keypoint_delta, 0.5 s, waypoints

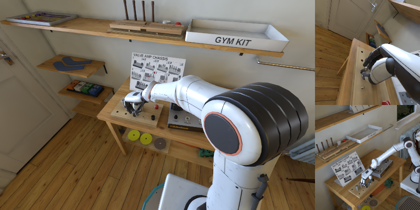R -152 610 501, -8 99 6, -80 -10 59, 22, tips 22 45 176, 34 88 178, 9 88 178, -14 57 94, -30 55 84. Base. Head 19 47. Camera 680, 0 73 68, 100 0 0

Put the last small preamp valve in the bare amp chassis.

R500501500489499508511502492t500504500i500490500m500492500r500500500l500500500 B500500500 E500500
